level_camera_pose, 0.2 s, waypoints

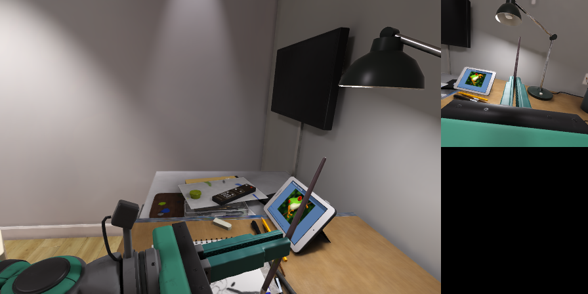R 92 217 282, 94 -4 35, 35 0 -94, 7. Camera 366, 1 27 96, 100 -5 0
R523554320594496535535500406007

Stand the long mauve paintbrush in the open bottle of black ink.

R523554321594496535535500406054
